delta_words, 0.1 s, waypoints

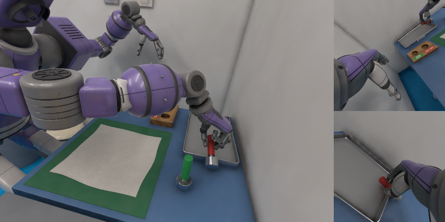R 175 341 423, 0 100 0, 100 0 -7, 17, tips 15 30 124, 24 62 126, 6 62 125, -10 42 56. L -75 174 888, 0 100 0, -97 0 24, 96, tips 15 12 123, 21 -106 124, 4 -106 125, -13 -107 122. Base. Camera 397, 4 48 87, 100 -9 0

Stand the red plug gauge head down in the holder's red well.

R left 2 up 16 near 22 close 16t501513496i499493498m500496498r500500500 L right 0 B500500500
